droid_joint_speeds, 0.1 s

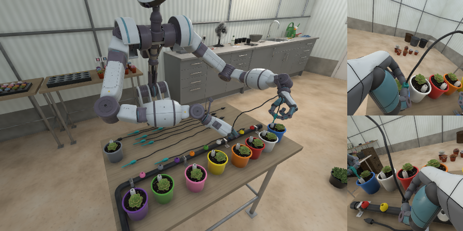R joints 69 29 -78 101 21 -39 103, 679 169 66, -2 73 -68, 100 1 -1, 0, tips 25 42 134, 28 70 136, 9 55 79. L joints 41 46 -8 83 89 -60 9, 758 398 138, 0 -73 -68, -100 0 -1, 1, tips 24 -41 134, 27 -69 136, 9 -56 78. Torso joints 507. Base. Camera 1145 -427 637, -75 37 -54, 46 89 -3

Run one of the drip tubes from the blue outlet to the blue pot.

[0.00, 0.00, 0.00, -0.01, 0.00, 0.00, 0.00, 1.00, 0.000, 0.000, 0.000, 0.000, 0.000, 0.000, 0.000, 0.000, 0.000, -0.01, 0.00, 0.00, 0.00, 0.00, 0.00, -0.01, 1.00, 0.000, 0.000, 0.000, 0.000, 0.000, 0.000, 0.000, 0.000, 0.000, -0.001, 0.000, 0.000, 0.00]
